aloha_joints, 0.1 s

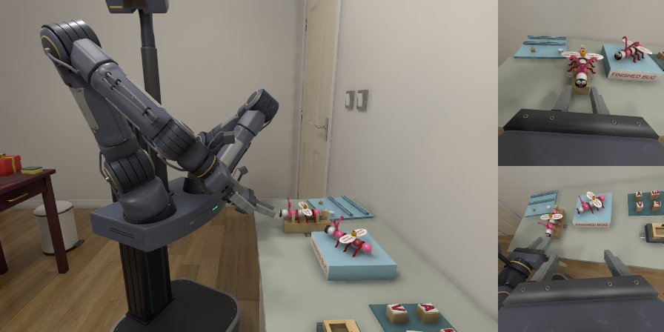R joints 23 4 15 126 40 29 97, 424 -166 198, 47 54 -70, 64 -75 -15, 89. L joints -25 66 26 124 72 -99 162, 410 50 74, 79 42 -44, 46 -89 -1, 36. Torso joints 451. Base. Camera 710 -710 442, -43 86 -25, 89 45 0
[-0.442, 1.158, 0.448, 2.166, 1.261, -1.727, 2.820, 0.33, 0.408, 0.071, 0.267, 2.204, 0.697, 0.508, 1.698, 0.81, 0.451, 0.000, 0.000, 0.000]

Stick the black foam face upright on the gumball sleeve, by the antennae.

[-0.405, 1.002, 0.574, 2.194, 1.387, -1.649, 2.693, 0.63, 0.408, 0.071, 0.267, 2.204, 0.697, 0.507, 1.698, 0.81, 0.451, 0.000, 0.000, 0.000]
